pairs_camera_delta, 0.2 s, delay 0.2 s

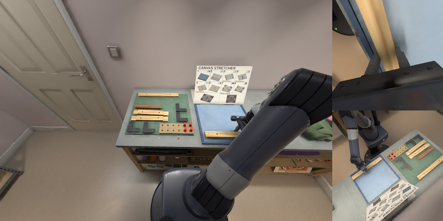R 457 151 708, 0 64 76, 2 -76 64, 39. Base. Camera 682, 0 -65 -76

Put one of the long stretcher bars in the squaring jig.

position x=-2 y=-1 z=+1 rotation rx=+0.0 ry=+0.0 rz=+0.0 grip=-39 | base forward=+0 left=+0 turn_left=+0.0
